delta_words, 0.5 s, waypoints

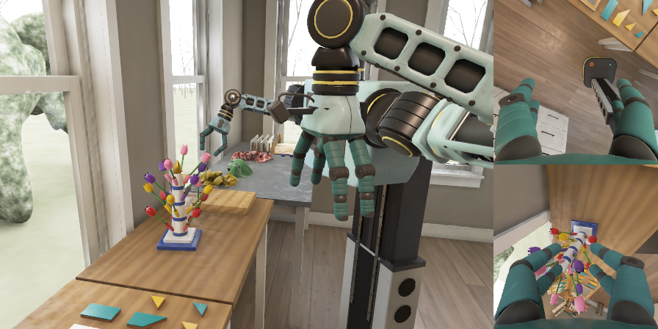R -142 289 1280, -40 87 -28, 92 40 -6, 40, tips 19 -28 131, 19 28 131, -19 29 131, -19 -29 131. L 115 157 444, 0 100 0, -30 0 96, 112, tips 19 66 131, 19 -66 131, -19 -66 131, -19 66 131. Base. Camera 604, 0 26 97, 100 -1 0

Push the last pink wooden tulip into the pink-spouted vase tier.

R left 30 down 66 away 99 tipnear 12 cw 34 tipright 10 open 1t500500499i500500500m500500500r500500500 L right 0 B500500500
